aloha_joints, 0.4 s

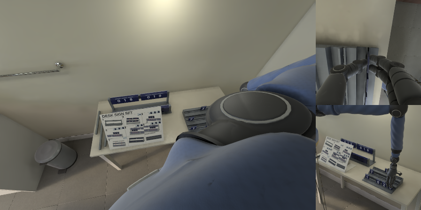R joints 62 107 -122 104 -33 -2 -67, 136 -813 64, -5 4 -100, -86 51 6, 2, tips 0 -13 177, 15 10 179, -15 11 178. Torso joints 885. Base. Head -41 52. Camera 107 -61 954, 47 -40 -79, -65 -76 0
[1.074, 1.864, -2.134, 1.807, -0.576, -0.041, -1.169, 0.01, 0.000, -0.013, 0.177, 0.015, 0.010, 0.179, -0.015, 0.011, 0.178, 0.885, 0.000, 0.000, 0.000, -0.713, 0.905]

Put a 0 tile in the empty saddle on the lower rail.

[1.066, 1.887, -2.103, 1.826, -0.601, -0.042, -1.174, 0.00, 0.000, 0.020, 0.156, 0.015, -0.017, 0.165, -0.015, -0.015, 0.165, 0.885, 0.000, 0.000, 0.000, -0.710, 0.905]
